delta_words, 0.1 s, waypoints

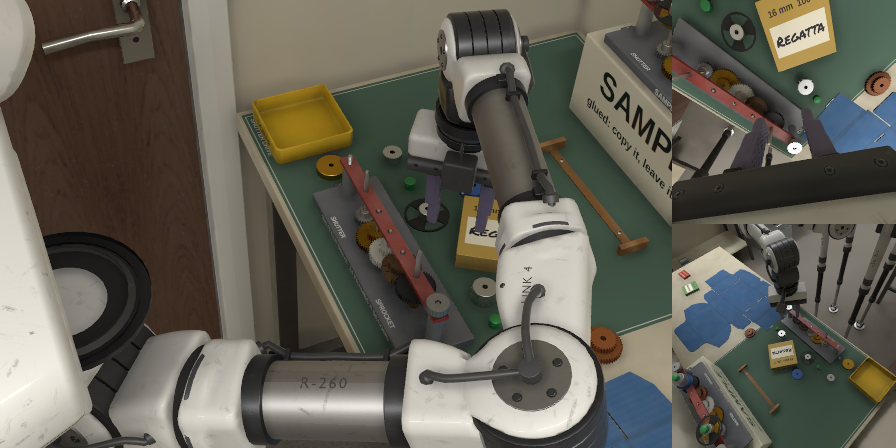R 141 773 729, 1 100 0, 96 -2 -28, 42. Base. Camera 908, 1 74 68, 100 -1 0

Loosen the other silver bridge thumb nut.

R left 14 up 2 near 50 cw 5 B500500500
